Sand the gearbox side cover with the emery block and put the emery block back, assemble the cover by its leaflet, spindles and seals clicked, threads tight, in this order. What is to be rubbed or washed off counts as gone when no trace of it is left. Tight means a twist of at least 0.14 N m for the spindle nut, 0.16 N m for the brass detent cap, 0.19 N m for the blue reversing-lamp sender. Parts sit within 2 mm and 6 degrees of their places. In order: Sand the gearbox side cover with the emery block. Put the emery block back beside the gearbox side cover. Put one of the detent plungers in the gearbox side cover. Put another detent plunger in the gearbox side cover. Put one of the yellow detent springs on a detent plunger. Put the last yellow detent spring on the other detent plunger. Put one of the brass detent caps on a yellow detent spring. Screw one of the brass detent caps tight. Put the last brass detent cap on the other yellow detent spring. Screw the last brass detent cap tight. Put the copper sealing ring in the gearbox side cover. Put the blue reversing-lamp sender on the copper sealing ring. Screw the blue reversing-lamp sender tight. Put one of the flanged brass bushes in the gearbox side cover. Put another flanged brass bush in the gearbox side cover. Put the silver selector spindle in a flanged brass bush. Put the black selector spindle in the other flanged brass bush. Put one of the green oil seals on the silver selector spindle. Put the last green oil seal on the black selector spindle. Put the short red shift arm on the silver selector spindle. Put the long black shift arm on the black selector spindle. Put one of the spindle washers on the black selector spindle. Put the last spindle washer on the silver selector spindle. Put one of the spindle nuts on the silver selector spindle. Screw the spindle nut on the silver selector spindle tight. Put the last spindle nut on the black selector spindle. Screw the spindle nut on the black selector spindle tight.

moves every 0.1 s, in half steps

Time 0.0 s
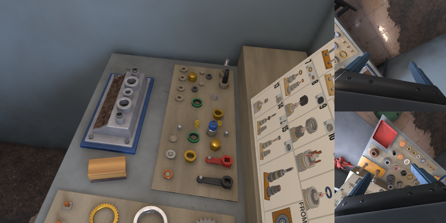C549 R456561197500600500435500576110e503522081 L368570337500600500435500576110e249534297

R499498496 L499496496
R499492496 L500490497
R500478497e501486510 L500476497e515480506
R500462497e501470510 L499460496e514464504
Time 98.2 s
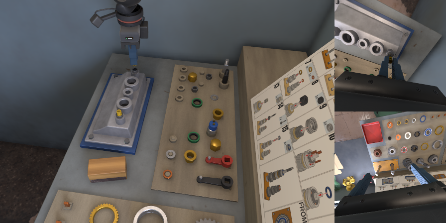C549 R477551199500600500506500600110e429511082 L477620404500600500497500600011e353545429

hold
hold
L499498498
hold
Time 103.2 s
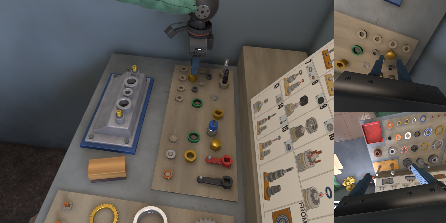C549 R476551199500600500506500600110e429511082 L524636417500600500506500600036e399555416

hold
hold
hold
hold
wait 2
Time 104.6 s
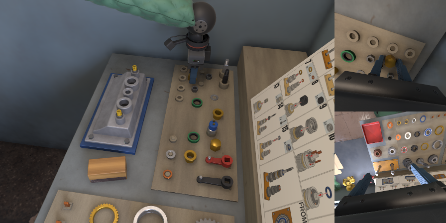C549 R477551199500600500506500600110e429511082 L524647417500600500506500600036e400557415

hold
hold
L499496498500500500464
hold
hold
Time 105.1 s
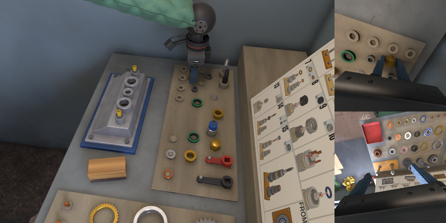C549 R477551199500600500506500600110e429511082 L524647417500600500506500600026e401557415

hold
L497488497
L496478498
L486460496502494499500
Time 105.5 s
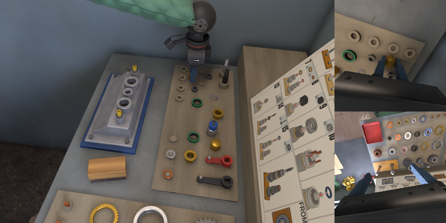C549 R477551199500600500506500600110e429511082 L524646417500600500506500600025e400557416

L467440491500486500500
L447432484500476500500
L434438480500468500500
L424446478500464500500
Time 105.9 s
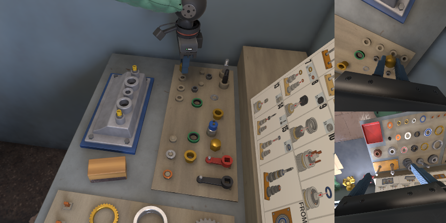C549 R477551199500600500506500600110e429511082 L516634415500600501493499600025e388552421

L421452477498462501500
L421452477498462501500
L423452476498462501500
L423452476498462501500
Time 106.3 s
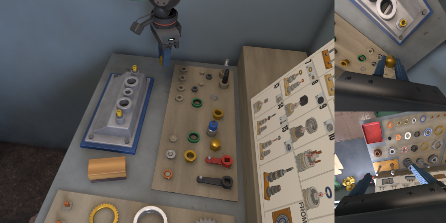C549 R477551199500600500506500600110e429511082 L497623410500600501462500593025e372549426

L420452476498462501500
L424458478500464500500
L427468478500464500500
L443490482498472501500
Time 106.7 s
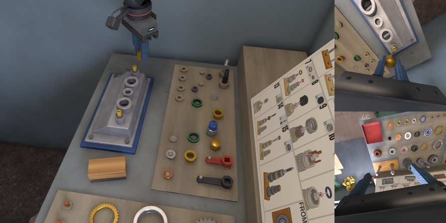C549 R477551199500600500506500600110e429511082 L481615405501600501438500579025e356546429

L471514490
L492522496498496501500
hold
hold
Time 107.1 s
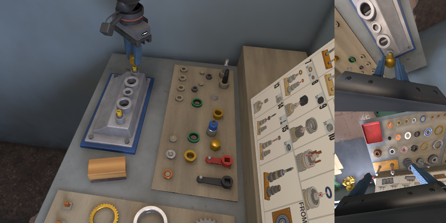C549 R477551199500600500506500600110e429511082 L478619404500600500433500574025e354545429

L496494498
hold
hold
hold
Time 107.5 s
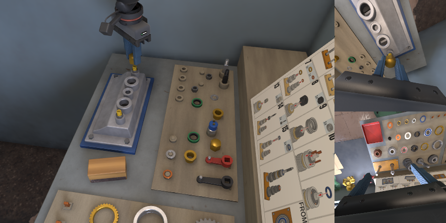C549 R477551199500600500506500600110e429511082 L477618404500600500433500574025e354545429

hold
hold
L497508497
L497522497
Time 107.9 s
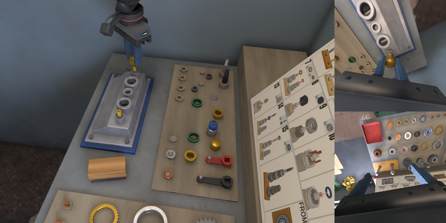C549 R477551199500600500506500600110e429511082 L477619404500600500433500575025e354546429

L497524497
L499522498
L499518498
L499514498502500499500
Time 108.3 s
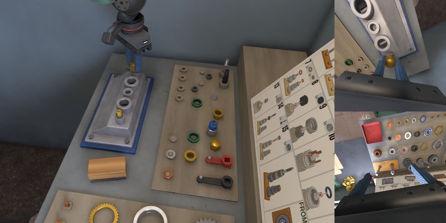C549 R477551199500600500506500600110e429511082 L477625404500600500433500575025e355546429

L499504498
hold
hold
L499500498500544500500
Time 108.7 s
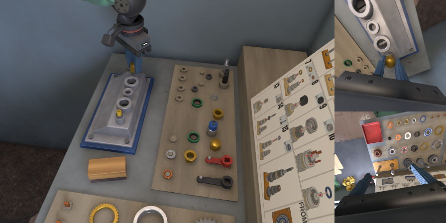C549 R477551199500600500506500600110e429511082 L477626404500600500433500574025e355546429

L499500498500586500500
L499498498499602498500
L499498498499606498500
L500498497500604500500
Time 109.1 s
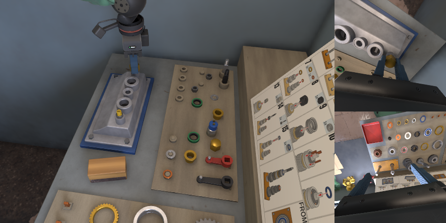C549 R477551199500600500506500600110e429511082 L477626404500600500497500600025e355546429

L499498496499604498500
L499498496499604498500
L497498497500604500500
L499498496500602500500
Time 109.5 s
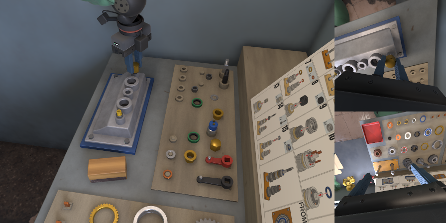C549 R477551199500600500506500600110e429511082 L477626404500600500568500573025e355546429

L499498496499602498500
L499498496499604498500
L497498497500602500500
L499498496500604500500
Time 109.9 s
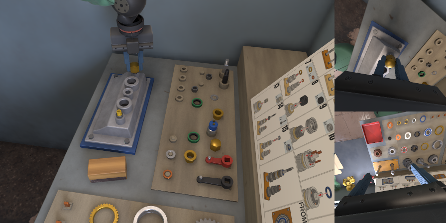C549 R477551199500600500506500600110e429511082 L477626404500600500600500506025e355546429

L499498496500604500500
L499498496500604500500
L497498497500606500500
L497498497500606500500
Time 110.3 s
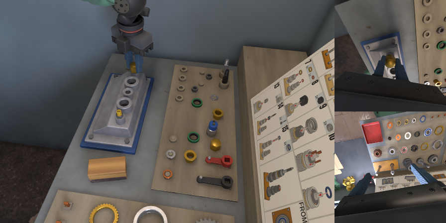C549 R477551199500600500506500600110e429511082 L477626404500600500581500441025e355546429

L497498497500604500500
L497498497500604500500
L497498497500596500500
L497498497500562500500
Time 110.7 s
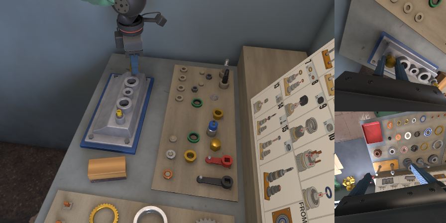C549 R477551199500600500506500600110e429511082 L477626404500600500509500400025e355545429

L497498497500522500500
hold
hold
L497498497500500500510
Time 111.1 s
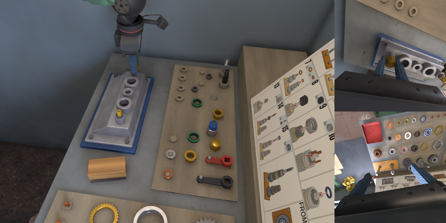C549 R477551199500600500506500600110e429511082 L477626404500600500500500400025e355545429

hold
hold
hold
L497494500500492500500
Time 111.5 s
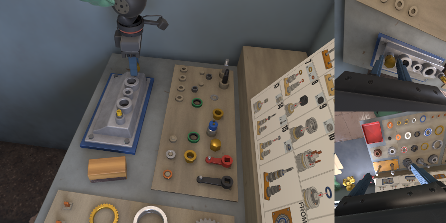C549 R477551199500600500506500600110e429511082 L477627404500600500500500400035e355546429

L499494498500456500500
L499496498500416500500
L497498497500398500500
L497496497500392500500
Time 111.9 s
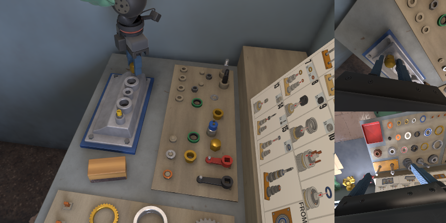C549 R477551199500600500506500600110e429511082 L477627404500600500559500419035e355545429

L499496498500392500500
L497496500500394500500
L497496500500394500500
L499496498500394500500
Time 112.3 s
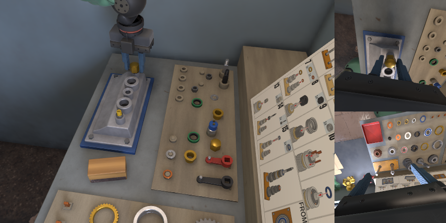C549 R477551199500600500506500600110e429511082 L477626404500600499597500476035e355545429

L497496497500394500500
L497496497500394500500
L499496498500392500500
L499496498500394500500
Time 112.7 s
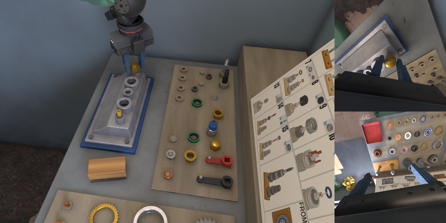C549 R477551199500600500506500600110e429511082 L477627404500600500579500561035e355545429

L499496498500394500500
L499496498500392500500
L497496500500394500500
L496496498500394500500
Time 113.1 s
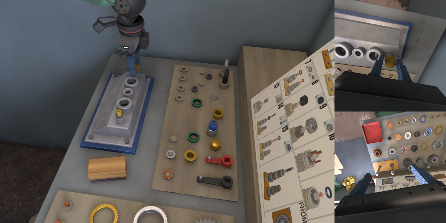C549 R477551199500600500506500600110e429511082 L477627404500600500520500598035e355545429

L497496497500392500500
L499496498500394500500
L499496498500394500500
L499496498500392500500
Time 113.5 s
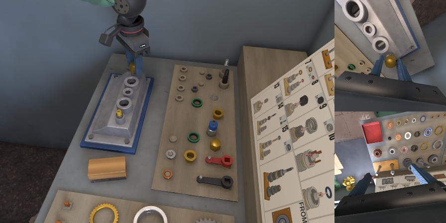C549 R477551199500600500506500600110e429511082 L477626404500600500443500582035e355545429

L497496500500394500500
L496496498500394500500
L497496497500394500500
L499496498500392500500
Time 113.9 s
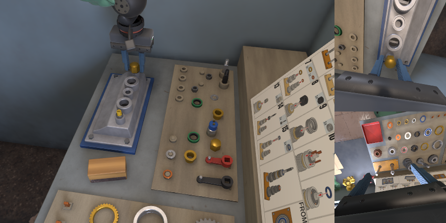C549 R477551199500600500506500600110e429511082 L477627404500600500400500507035e355545429

L499496498502394499500
L497496500502400499500
L496496498500440500500
L497496497500478500500
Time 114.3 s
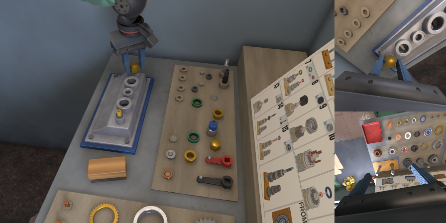C549 R477551199500600500506500600110e429511082 L477627404500600500412500452035e355545429

L499496498
hold
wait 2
L497496497500500500465
hold
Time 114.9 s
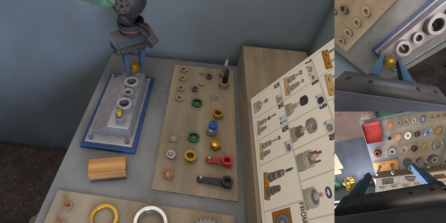C549 R477551199500600500506500600110e429511082 L477627404500600500413500450035e356545429

hold
hold
L499496498500524500500
L499496498500568500500
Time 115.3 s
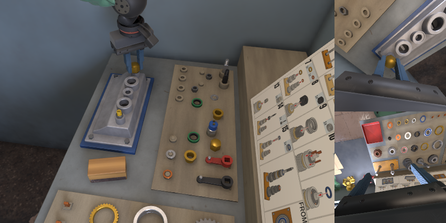C549 R477551199500600500506500600110e429511082 L477627404499600500410500456025e356545429

L499496498499598498500
L499496498500606500500
L499496498500606500500
L499496498499608498500
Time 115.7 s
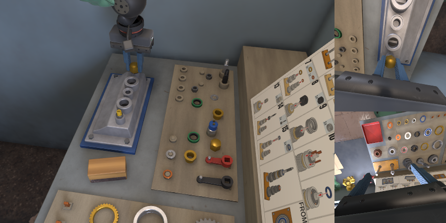C549 R477551199500600500506500600110e429511082 L477627404500600500405500530025e355545429

L499496498500608500500
L499494498500608500500
L499494498500606500500
L500494497500608500500
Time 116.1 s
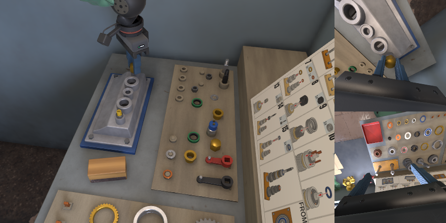C549 R477551199500600500506500600110e429511082 L477627404500600500447500585025e355544429

L500494497500608500500
L500494497500608500500
L500494497500606500500
L500494497500604500500
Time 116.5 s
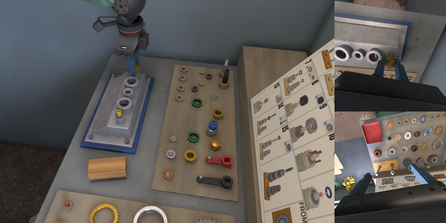C549 R477551199500600500506500600110e429511082 L477627404500600500535500594025e355544429

L500494497500606500500
L499494496500608500500
L499494496500606500500
L499494496500606500500
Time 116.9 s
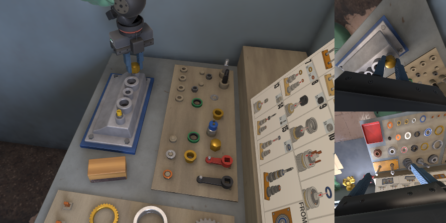C549 R477551199500600500506500600110e429511082 L477627404500600500591500541025e355544429

L499494496500610500500
L499494496500608500500
L499494496500606500500
L499494496500608500500
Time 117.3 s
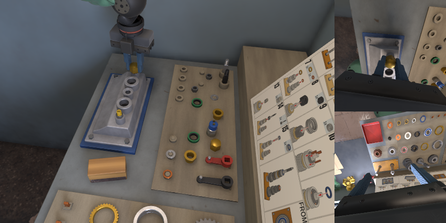C549 R477551199500600500506500600110e429511082 L477627404500600500592500462025e355544429

L498494494500608500500
L496494495500604500500
L496494495500606500500
L497494497500608500500
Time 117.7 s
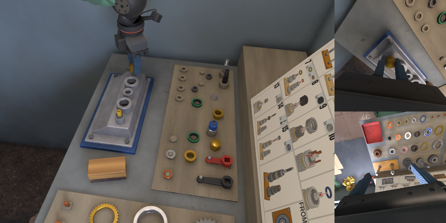C549 R477551199500600500506500600110e429511082 L477627404500600500546500411025e356544429

L497494497500582500500
L497494497500540500500
hold
hold
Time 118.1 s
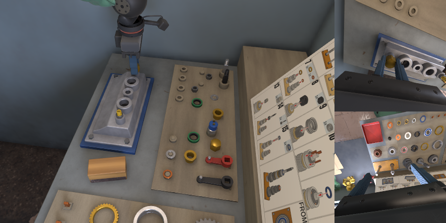C549 R477551199500600500506500600110e429511082 L478627404500600500499500400025e356544429

L497492497500500500510
hold
hold
hold
L496498498500492500500
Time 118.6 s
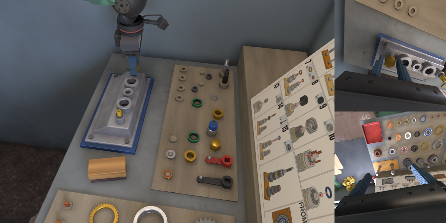C549 R477551199500600500506500600110e429511082 L477626404500600500499500400035e356544429

L499498498500454500500
L499498498500414500500
L499496498500396500500
L497496500500396500500
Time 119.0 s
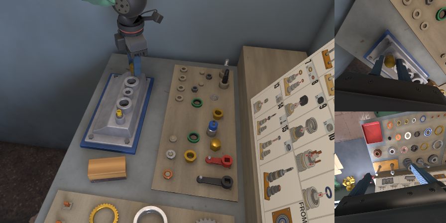C549 R477551199500600500506500600110e429511082 L477627404500600500549500413035e356544429

L496496498500392500500
L497496497500392500500
L499496498501392502500
L499496498501394502500
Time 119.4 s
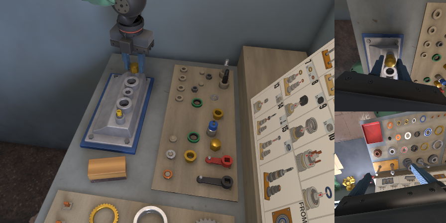C549 R477551199500600500506500600110e429511082 L477626404500600499594500466035e356544429

L499496498500392500500
L499496498500392500500
L496496498500392500500
L496496498502392499500
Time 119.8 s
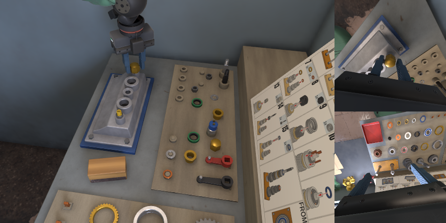C549 R477551199500600500506500600110e429511082 L478627404500600499590501544035e356544429

L499496498502394499500
L499496498500394500500
L499496498500394500500
L499496498500394500500
